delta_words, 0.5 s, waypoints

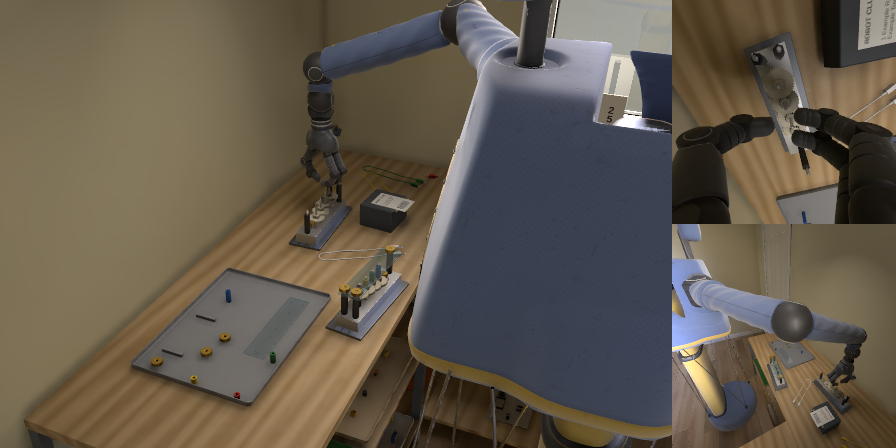R -34 984 1948, 2 100 -3, 73 -3 -68, 21, tips 0 -23 159, 15 21 160, -15 20 160. Base. Camera 1127, 0 50 87, 100 -1 0

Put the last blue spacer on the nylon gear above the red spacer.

R left 70 down 4 near 128 tipaway 1 cw 35 close 1t500500500i500499500m500500500 B500500500
